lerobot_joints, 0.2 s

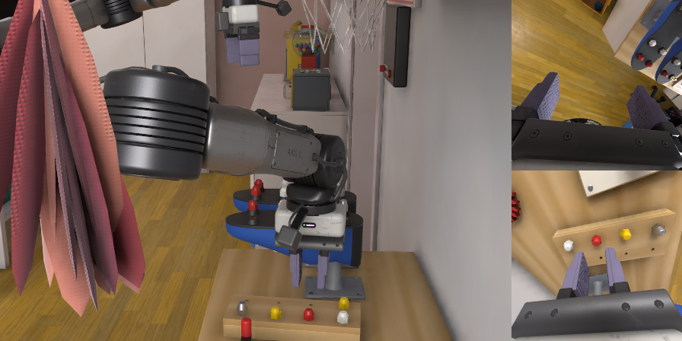R joints 91 34 -109 88 92 -72 -18, 577 -189 100, -1 0 -100, -95 32 1, 25. L joints 111 50 -95 94 104 -97 -129, 544 297 362, 5 -4 -100, 13 -99 4, 94. Torso joints 239. Camera 375 -1044 500, 14 95 -27, 99 -15 -1
{"right_j1.pos": 90.9, "right_j2.pos": 34.0, "right_j3.pos": -108.5, "right_j4.pos": 87.6, "right_j5.pos": 92.0, "right_j6.pos": -72.1, "right_j7.pos": -18.3, "right_grip.pos": 27, "left_j1.pos": 111.4, "left_j2.pos": 50.3, "left_j3.pos": -95.5, "left_j4.pos": 93.7, "left_j5.pos": 104.0, "left_j6.pos": -96.8, "left_j7.pos": -128.6, "left_grip.pos": 100, "t1.pos": 239.0}

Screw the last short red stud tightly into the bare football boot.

{"right_j1.pos": 89.4, "right_j2.pos": 33.5, "right_j3.pos": -109.5, "right_j4.pos": 86.8, "right_j5.pos": 90.9, "right_j6.pos": -70.2, "right_j7.pos": -19.0, "right_grip.pos": 27, "left_j1.pos": 111.3, "left_j2.pos": 50.3, "left_j3.pos": -95.5, "left_j4.pos": 93.8, "left_j5.pos": 104.0, "left_j6.pos": -96.7, "left_j7.pos": -128.6, "left_grip.pos": 100, "t1.pos": 239.4}
